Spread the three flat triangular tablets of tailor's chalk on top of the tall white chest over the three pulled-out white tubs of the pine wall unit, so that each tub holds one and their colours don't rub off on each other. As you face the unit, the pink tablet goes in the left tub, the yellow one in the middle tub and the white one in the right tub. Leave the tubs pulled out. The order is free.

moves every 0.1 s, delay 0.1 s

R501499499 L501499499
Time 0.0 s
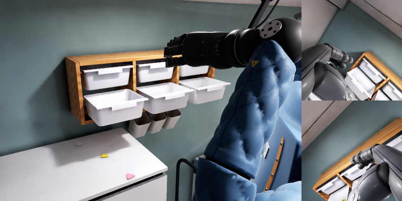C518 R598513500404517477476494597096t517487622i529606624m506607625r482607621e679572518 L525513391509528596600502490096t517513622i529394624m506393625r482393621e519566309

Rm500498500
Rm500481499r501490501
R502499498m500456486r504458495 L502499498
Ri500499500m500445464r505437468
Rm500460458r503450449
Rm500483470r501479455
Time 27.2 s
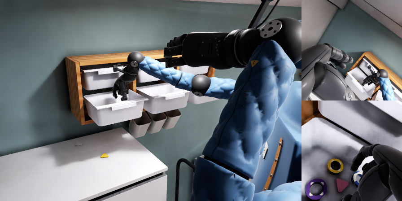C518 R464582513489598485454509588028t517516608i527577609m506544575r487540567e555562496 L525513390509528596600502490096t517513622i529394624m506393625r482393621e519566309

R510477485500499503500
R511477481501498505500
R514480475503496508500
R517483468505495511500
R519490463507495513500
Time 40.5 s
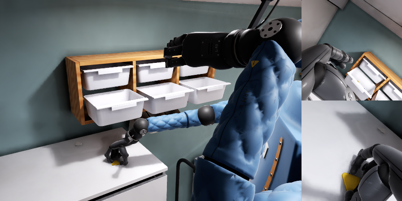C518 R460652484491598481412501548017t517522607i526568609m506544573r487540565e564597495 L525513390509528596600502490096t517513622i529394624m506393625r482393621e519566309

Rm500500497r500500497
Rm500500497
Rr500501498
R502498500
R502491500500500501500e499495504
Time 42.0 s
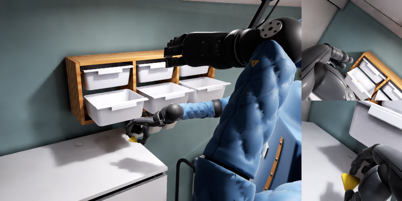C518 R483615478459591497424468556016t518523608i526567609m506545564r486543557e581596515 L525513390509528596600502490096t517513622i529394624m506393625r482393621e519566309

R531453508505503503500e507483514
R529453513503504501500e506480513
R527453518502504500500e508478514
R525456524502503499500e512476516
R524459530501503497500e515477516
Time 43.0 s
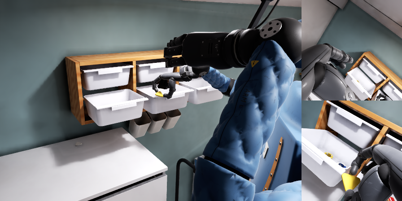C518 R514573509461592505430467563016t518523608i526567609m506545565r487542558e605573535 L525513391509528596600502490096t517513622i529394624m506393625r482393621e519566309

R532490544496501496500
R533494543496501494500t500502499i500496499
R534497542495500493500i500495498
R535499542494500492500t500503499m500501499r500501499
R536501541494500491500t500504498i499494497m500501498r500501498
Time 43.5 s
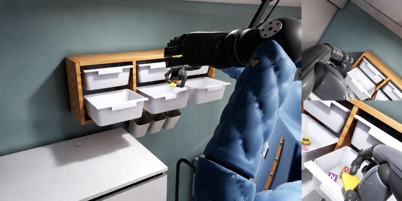C518 R530571531471596498427479566016t518523608i526567609m506544566r487541559e627566538 L525513391509528596600502490096t517513622i529394624m506393625r482393621e519566309

R536502538494500491500t500505498
R534502535494499491500m500500498
R530502530495499491500r500501499
R526503524495500492500
R520502518496500494500
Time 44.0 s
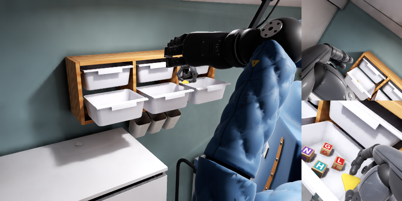C518 R549573552489598486425501566016t517523608i526567609m506545564r486543557e646555536 L525513391509528596600502490096t517513622i529394624m506393625r482393621e519566309

R516500512498500495500
R510499506499500497500t501504498
Rt501502498i500496498
Rt501501499i500497499m500500501r500499501
R501499498m500500502r500499502
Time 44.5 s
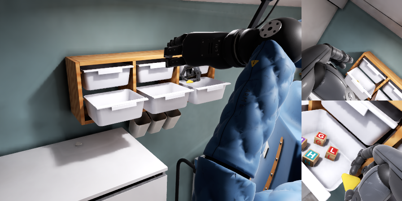C518 R554573556493598483425506566016t517523608i526567609m506545564r486543557e647554536 L525513391509528596600502490096t517513622i529394624m506393625r482393621e519566309

Rm500499503
Rr500499502
hold
hold
R501498497
hold
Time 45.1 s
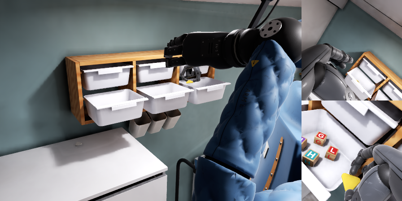C518 R554573556493598483425506566016t518523608i526567609m506544567r487541560e647554535 L525513391509528596600502490096t517513622i529394624m506393625r482393621e519566309

hold
R499497497502497500500
R496497495504494500500
R492497494507491499500
R489497493509489499500
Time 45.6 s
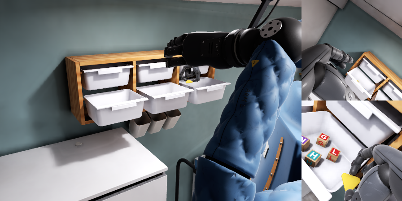C518 R551573555495599489420503559016t518523608i526567609m506544567r487541560e645556536 L525513391508528596600502490096t517513622i529394624m506393625r482393621e519566309

R488497492509488499500
R488497491510487499500
R487497492510486498500
R487497492510486498500
R486498493510486499500
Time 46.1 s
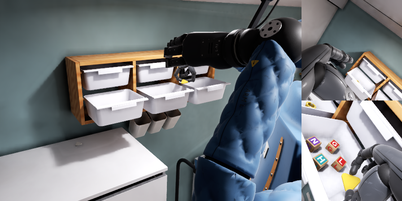C518 R544572552498600507407496537016t518523608i526567609m506544567r487541560e636561538 L525513391509528596600502490096t517513622i529394624m506393625r482393621e519566309

R486499493509486499500e484507503
R485501494509486499500e484505502
R484502494509486499500
R483504494509486498500
R483507496508487498500
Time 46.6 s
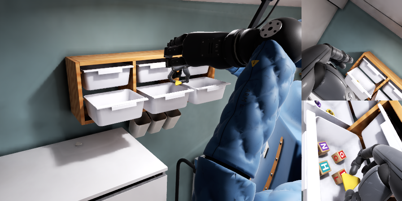C518 R534573550497597523401494510016t518523608i526567609m506544567r487541560e627565538 L525513391508528596600502491096t517513622i529394624m506393625r482393621e519566309

R481512497506487499500
R480517499505487499500
R478522502504488499500
R476525504502490499500t500501499m500500501
R478525505500492499500
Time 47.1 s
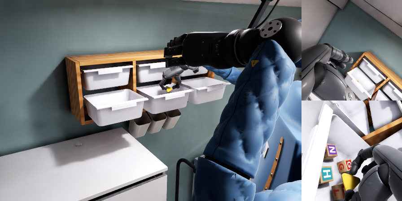C518 R522584551493595530401497487016t518523608i526568609m506544567r487541560e618570538 L525513391508528596600502491096t517513622i529394624m506393625r482393621e519566309

R482523505499494499500t500502499i500496498
R488522503499496500500i500495498m500501499r500501499
R494522501500498500500t500503499i500494498m500501498r500501498
R499521500500499500500i500495498m500500497
R501519499t500501499i500497499m500500499
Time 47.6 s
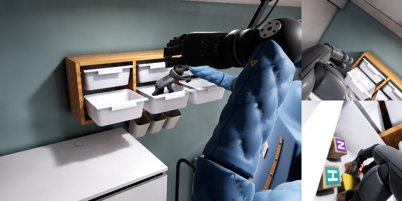C518 R515598553493596528402498480016t517523608i526567609m506545565r487542558e614575536 L525513391509528596600502490096t517513622i529394624m506393625r482393621e519566309

R501514499m500500501r500499501
R501509499
Rm500500502r500499502
R501500498
hold
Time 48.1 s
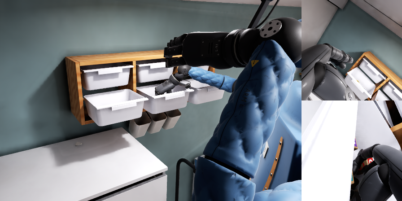C518 R515603553492596528402498480016t517523608i526567609m506544567r487541560e615576536 L525513391509528596600502490096t517513622i529394624m506393625r482393621e519566309

hold
hold
Rt500501500i500499500
Rt500499500i500501500
Rt500498500i500502500
Rt500497500i500503500
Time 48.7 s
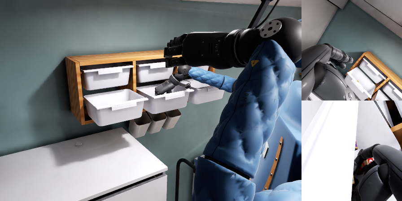C518 R515603553492596528402498480017t517523608i526568609m506545567r487541560e615576536 L525513391509528596600502490096t517513622i529394624m506393625r482393621e519566309

Rt500493500i501508500m500499503r500499503
Rt500495500i501506500m500499505r500499505
Rm500500505r500499505
Rm500500504
Rm500500503r500500502
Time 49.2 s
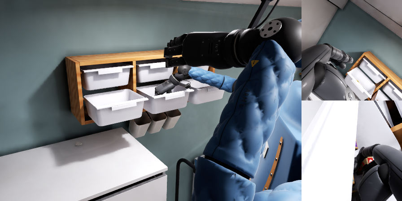C518 R515603553492596528402498480026t517517608i527575609m506544572r487540564e615576536 L525513391509528596600502490096t517513622i529394624m506393625r482393621e519566309

hold
hold
R501489498t500499500i500502500
R501479498
R501474499
R501473498
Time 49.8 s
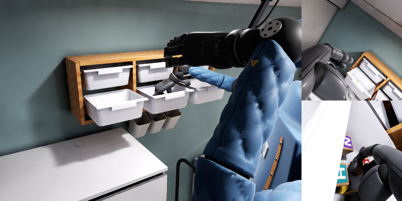C518 R515598553492596528402498480028t517516608i527577609m506544575r487540566e614575536 L525513391509528596600502490096t517513622i529394624m506393625r482393621e519566309

R500474493500500501500
R499475488501500502500
R497475480501499504500
R494475474501499505500e494493500
R490473469501499506500e491494499
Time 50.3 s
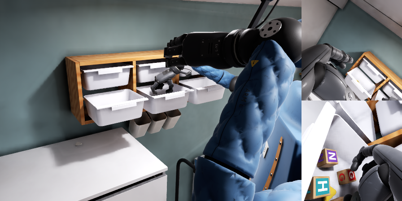C518 R514584547488595529402494479028t517516608i527577609m506544575r487540566e611572536 L525513391509528596600502490096t517513622i529394624m506393625r482393621e519566309

R487472466501499507500e485499497
R484472463500499508500
R482471462499499508500
R481469461499499508500
R482470460499499508500
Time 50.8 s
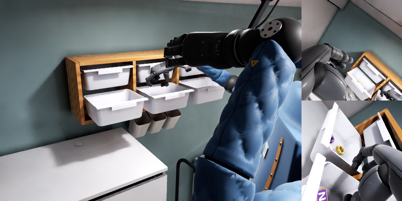C518 R505571530476593529404482477028t517516608i527577609m506544575r487540566e603571535 L525513391509528596600502490096t517513622i529394624m506393625r482393621e519566309

R482471459499500507500
R482471458499500506500
R482471458499500505500
R482472458499500504500
R482472457499501503500
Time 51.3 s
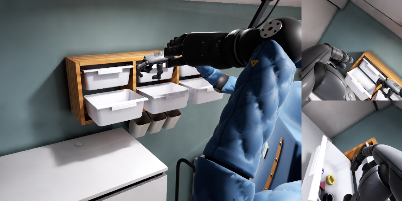C518 R494555508465590527407470478028t517516608i527577609m506544575r487540566e587568528 L525513391508528596600502491096t517513622i529394624m506393625r482393621e519566309

R483472457499502501500
R484472457499502499500
R484472456500503498500
R483472456501504496500
R483473457500504495500e472464458
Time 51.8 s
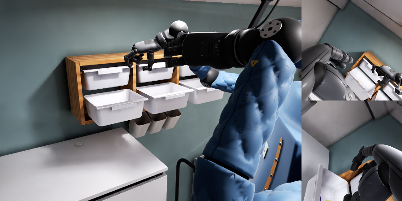C518 R483539482467590527406471482028t517516608i527577609m506544575r487540566e564552508 L525513390508528596600502491096t517513622i529394624m506393625r482393621e519566309

R485475459500503494500e478464457
R488477464501503494500
R490481470501503495500
R492484476500503496500
R494488483500503497500
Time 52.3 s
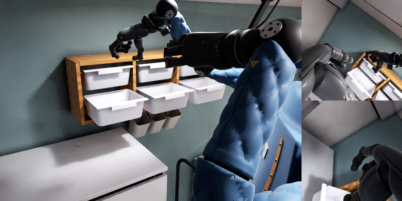C518 R475527462480593530402482489028t517516608i527577609m506544575r487540566e555535485 L525513390508528596600502491096t517513622i529394624m506393625r482393621e519566309

R496491489500502498500
R499495495
hold
hold
R503499502500500500500
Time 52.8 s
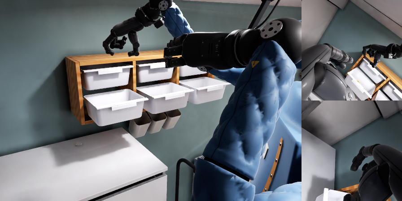C518 R473524457483594530402485491028t517516608i527577609m506544575r487540566e555532479 L525513390509528596600502490096t517513622i529394624m506393625r482393621e519566309

hold
R502499500 L502500500
R502502500 L502502500
R502505500e498509498 L502505500e501506497
R502509501e498513496 L502508501e501509496
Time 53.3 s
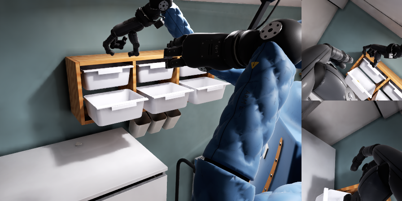C518 R474525457483594530402485491028t517516608i527577609m506544575r487540566e555532480 L525514390509528596600502490096t517513622i529394624m506393625r482393621e519566309

R502513500e498516496 L502512501e501513498
R502514501e498518496 L502514501e500516498
R502517501e498521497 L502517501e501519498
R503521500e498524498 L503520500e501522497
R503523500e497526499 L502523500e501524496
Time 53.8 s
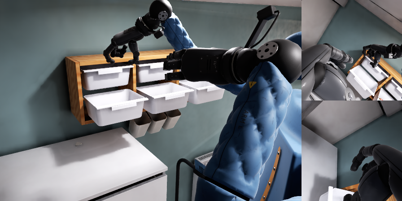C518 R474534458483594530401485491028t517516608i527577609m506544575r487540566e554544479 L525523390509528596600502490096t517513622i529394624m506393625r482393621e520576307

R502523500e497526499 L502523501e501524497
R502520500e498522498 L502520501e501521498
R502519501e499521498 L502519501e500521498
R502519501e499521497 L502519500e500521499
R502520501e498523498 L502520500e500522499
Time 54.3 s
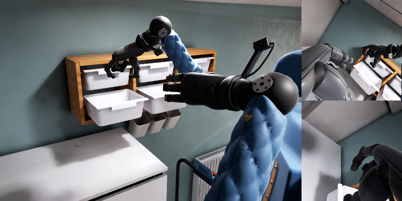C518 R474547457483594530402485491028t517516608i527577609m506544575r487540566e553558478 L525536390509528596600502491096t517513622i529394624m506393625r482393621e521588305

R502518501e498521498 L502519501e500521499
R502517500e499519498 L502517501e500519499
R502519500e499521498 L502518501e500520499
R502519501e498521498 L502518500e499521500
R502518501e498520498 L501518500e499520500
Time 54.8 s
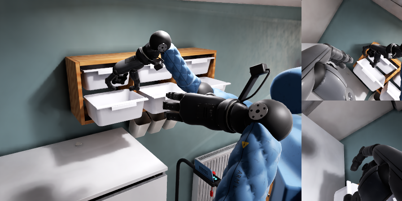C518 R474558457483594530402485491028t517516608i527577609m506544575r487540566e552569478 L525547390509528596600502490096t517513622i529394624m506393625r482393621e520599305

R502519501e498521499 L501519501e500521499
R502519501e498522499 L502519501e500521499
R502519501e498521499 L502518501e499520499
R502519500e498521498 L502518501e499520500
R502518501e498520498 L502518501e499520500
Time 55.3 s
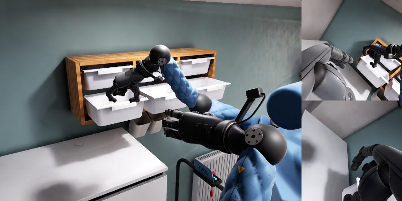C518 R473568457483594530402485491028t517516608i527577609m506544575r487540566e551579478 L524557390508527596600502491096t517513622i529394624m506393625r482393621e520607304

R502520501e498522499 L502520500e499521499
R502520501e498522499 L502520500e499522500
R502520501e497523499 L502520501e498522500
R502521500e497523499 L502521501e499522500
R502521500e497523499 L502520501e498521500
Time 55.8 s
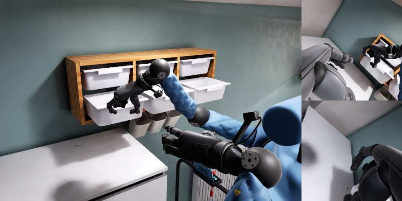C518 R473581458483594530402485491028t517516608i527577609m506544575r487540566e550594478 L524569390508528596600502491096t517513622i529394624m506393625r482393621e519620303

R502520501e497523499 L501519500e498521500
R502522501e496525499 L501522501e498523499
R501523500e496525500 L502523501e498523499
R501521500e496523499 L502521501e497522500
R502520501e496524500 L502521500e497522500
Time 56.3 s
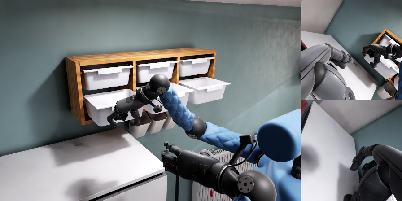C518 R473594457483594530401485491028t517516608i527577609m506544575r487540566e548608478 L524582390508528596600502491096t517513622i529394623m506393625r482393621e518632303

R502522501e495525500 L502521500e497522499
R502522501e495525500 L501521501e497522499
R502521500e495524500 L501521501e497521500
R502520500e495524500 L502521501e496521500
R502520501e495524500 L502520500e496521500
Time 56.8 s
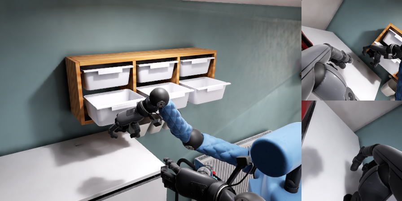C518 R473606457483594530402485491028t517516608i527577609m506544575r487540566e545622479 L524594390508528596600502491096t517513622i529394624m506393625r482393621e517643302

R502520501e494524500 L502520500e496521500
R502520500e494524500 L502520501e496520499
R502519500e494523499 L502519501e496519499
R502516500e494521498 L502517500e495517500
R502512500e495517498 L503513500e496514501
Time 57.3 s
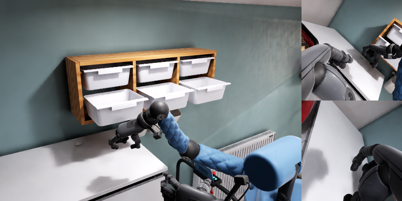C518 R473618457483594530401485491028t517516608i527577609m506544575r487540566e542635479 L524606390508528596600502491096t517513622i529394623m506393625r482393621e514653302

R503509501e496513499 L503509500e497510500
R503506501e497510499 L503506501e499507498
R502504501 L502504501
R502500500
hold
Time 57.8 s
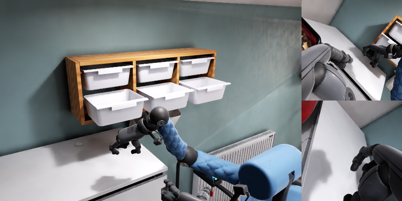C518 R474621457483594530402485491028t517516608i527577609m506544575r487540566e541639479 L525610390508527596600502491096t517513622i529394623m506393625r482393621e514655302

hold
hold
hold
Rt502501501i500502501
Rt522513504i501514505m500500511r500500504
Rt544534499i504538504m500521540r500504526
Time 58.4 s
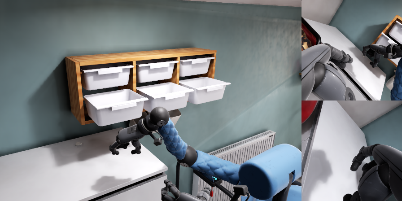C518 R474622457483594530402485491027t524518610i527582612m506543578r487540567e541639479 L525610390508528596600502491096t517513622i529394624m506393625r482393621e514656302

Rt548555484i505551494m500570547r498539551
Rt526565468i505545484m500601516r493591534
Rt498555467i503524486m500581488r492594504
Ri501509492m500538481
Ri501505495m500510491r498518487
